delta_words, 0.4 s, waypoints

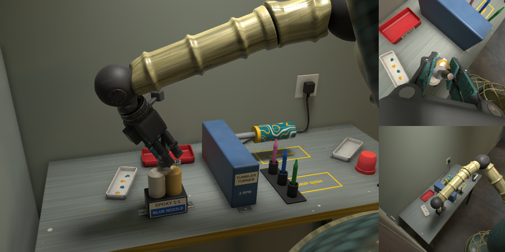R -57 447 794, 39 86 33, 63 1 -77, 31. Camera 613, 0 43 90, 100 1 0

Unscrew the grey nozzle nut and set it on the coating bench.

R left 7 away 4 ccw 51 tipright 1 close 30
